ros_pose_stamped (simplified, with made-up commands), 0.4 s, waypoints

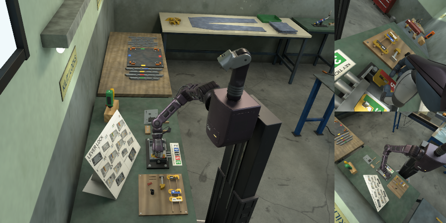R 251 -293 48, -1 3 -100, 21 98 3, 11, tips 15 23 91, 15 54 92, 5 37 57, -8 35 50, -18 34 46. Base. Camera 721 871 1270, -32 -75 -58, -94 34 7
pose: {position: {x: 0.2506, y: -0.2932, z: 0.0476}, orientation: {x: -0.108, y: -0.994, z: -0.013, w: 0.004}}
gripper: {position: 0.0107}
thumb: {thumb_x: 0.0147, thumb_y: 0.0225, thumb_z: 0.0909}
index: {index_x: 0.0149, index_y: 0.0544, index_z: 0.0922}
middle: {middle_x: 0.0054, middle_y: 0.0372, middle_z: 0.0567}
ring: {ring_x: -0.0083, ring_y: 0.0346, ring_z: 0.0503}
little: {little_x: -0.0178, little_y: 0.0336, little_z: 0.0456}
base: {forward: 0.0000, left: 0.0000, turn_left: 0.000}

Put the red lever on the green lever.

pose: {position: {x: 0.2488, y: -0.3361, z: 0.0406}, orientation: {x: -0.103, y: -0.995, z: -0.012, w: 0.008}}
gripper: {position: 0.0000}
thumb: {thumb_x: 0.0143, thumb_y: 0.0252, thumb_z: 0.0896}
index: {index_x: 0.0155, index_y: 0.0506, index_z: 0.0904}
middle: {middle_x: 0.0054, middle_y: 0.0373, middle_z: 0.0568}
ring: {ring_x: -0.0084, ring_y: 0.0346, ring_z: 0.0505}
little: {little_x: -0.0182, little_y: 0.0342, little_z: 0.0447}
base: {forward: -0.0001, left: 0.0000, turn_left: 0.000}
